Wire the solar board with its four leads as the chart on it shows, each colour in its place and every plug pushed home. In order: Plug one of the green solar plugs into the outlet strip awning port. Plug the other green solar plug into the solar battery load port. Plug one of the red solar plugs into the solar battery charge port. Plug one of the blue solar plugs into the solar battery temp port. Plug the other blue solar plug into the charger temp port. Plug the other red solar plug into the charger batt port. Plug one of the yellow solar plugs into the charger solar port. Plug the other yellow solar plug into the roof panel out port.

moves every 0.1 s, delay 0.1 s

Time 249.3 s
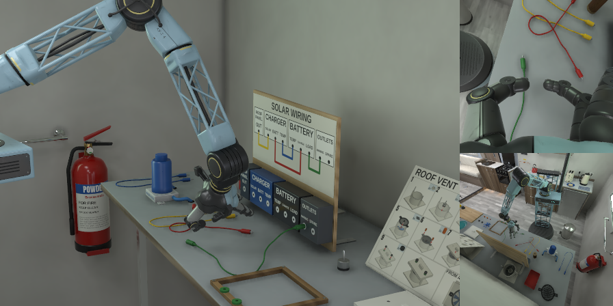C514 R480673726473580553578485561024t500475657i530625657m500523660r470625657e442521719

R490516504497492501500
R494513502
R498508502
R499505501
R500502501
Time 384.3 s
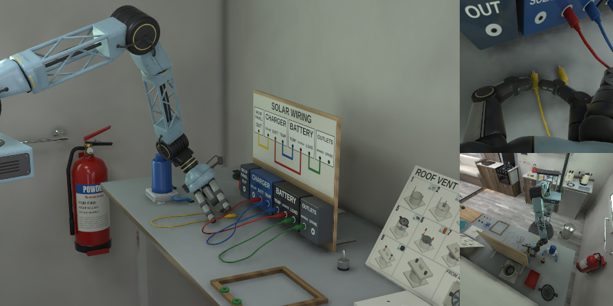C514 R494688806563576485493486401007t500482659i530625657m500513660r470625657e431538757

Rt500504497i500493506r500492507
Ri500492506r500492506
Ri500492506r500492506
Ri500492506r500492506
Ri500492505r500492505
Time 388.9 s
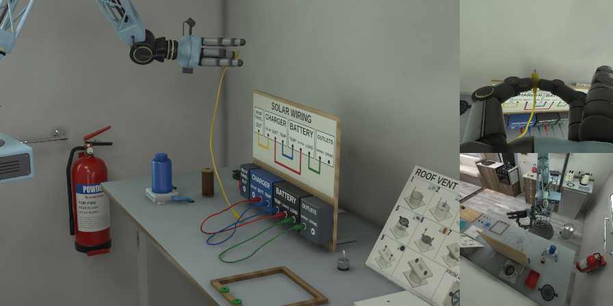C514 R500553795597511523525480405006t500482658i530616664m500512660r470621661e379464716

R489451505
R482471509
R475486512
R471496514
R471499514
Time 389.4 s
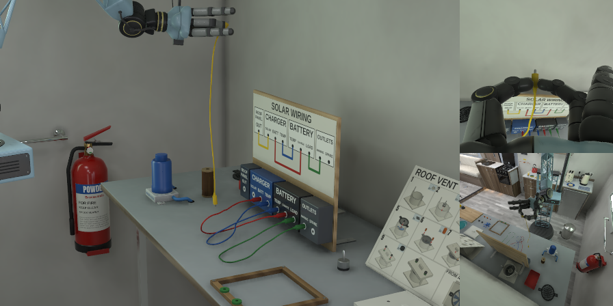C514 R490539799597510524525480405006t500482658i530616664m500512660r470621661e366459712

R470501514
R470500514
R470500514
R470501514
R470505514
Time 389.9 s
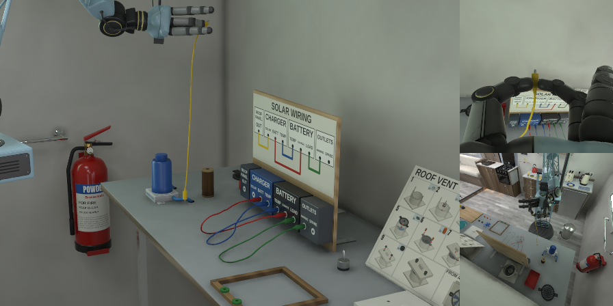C514 R474539806597510524525480405006t500482658i530616664m500512660r470621661e361458713

R472509514
R476515512
R482520507499501501500
R492523496499501503500
R501524483499501504500
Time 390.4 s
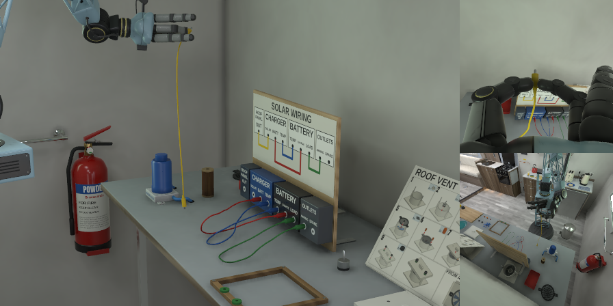C514 R463547810597512523525479405006t500482658i530616664m500512660r470621661e362459717

R509525467499501505500
R513525456499501505500
R515524450499501506500
R515524448499501506500
R516524447498501505500
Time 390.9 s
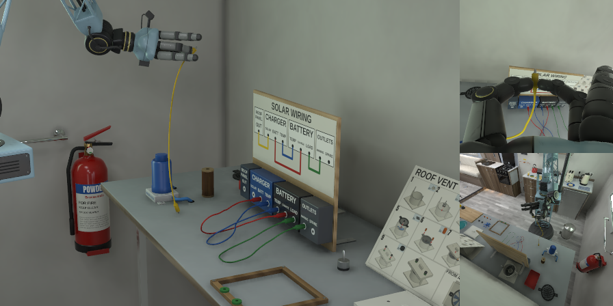C514 R469560789596520521525480405006t500482658i530616664m500512660r470621661e362458711

R515524448498501505500
R515523451499501506500
R513520456499502505500
R509514467499501504500
R506509480499501503500
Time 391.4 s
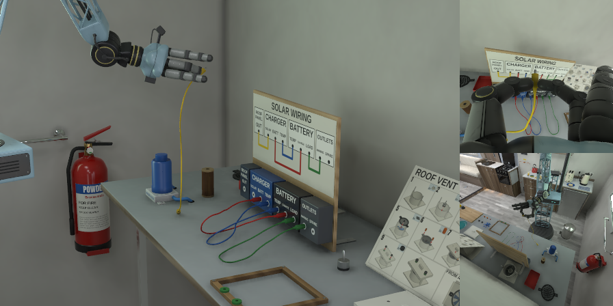C514 R477571766594528519526480405006t500482658i530616664m500512660r470621661e363457705

R503504490
hold
hold
hold
hold
